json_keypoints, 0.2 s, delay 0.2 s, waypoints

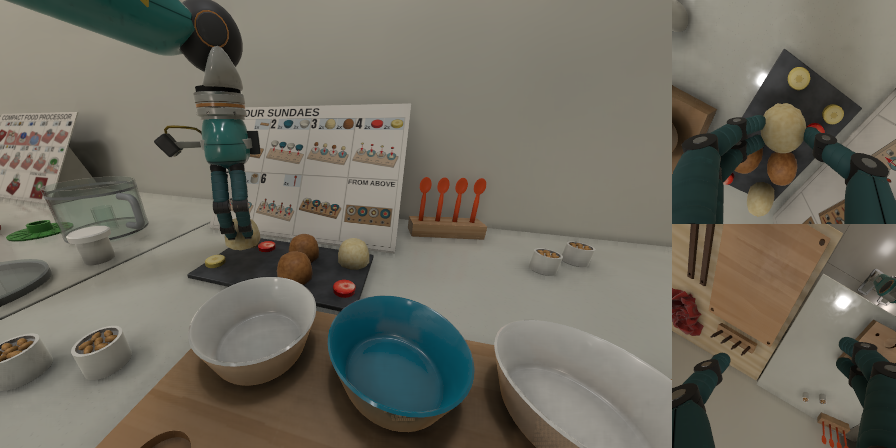R 272 -503 346, 20 -17 -97, -47 85 -25, 112, tips 0 -65 145, 12 64 147, -12 63 147. L 491 261 84, 0 -1 -100, 87 50 -1, 37, tips 0 28 145, 12 -26 146, -12 -27 146. Base. Head 16 22. Camera 198 25 221, 89 25 -37, 27 -96 0
{"right": {"points": [247.8, -482.6, 462.1, 302.7, -559.0, 362.5, 240.5, -447.0, 330.0], "thumb": [0.0, -65.5, 145.4], "index": [11.5, 64.2, 146.9], "middle": [-11.5, 63.4, 146.6]}, "left": {"points": [491.1, 261.9, 204.2, 515.7, 274.9, 84.0, 465.9, 246.2, 84.4], "thumb": [0.0, 27.8, 145.4], "index": [11.5, -26.0, 146.2], "middle": [-11.5, -27.5, 146.4]}, "base": [0.0, 0.0, 0.000], "head": [0.274, 0.384]}

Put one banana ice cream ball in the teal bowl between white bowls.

{"right": {"points": [247.5, -482.7, 462.9, 302.6, -559.3, 363.4, 240.2, -446.8, 330.8], "thumb": [0.0, -65.4, 145.4], "index": [11.5, 64.3, 147.0], "middle": [-11.5, 63.7, 146.5]}, "left": {"points": [466.6, 220.4, 233.5, 484.2, 229.9, 113.3, 447.2, 208.6, 113.8], "thumb": [0.0, 18.8, 142.6], "index": [11.5, -19.3, 144.5], "middle": [-11.5, -19.5, 144.6]}}
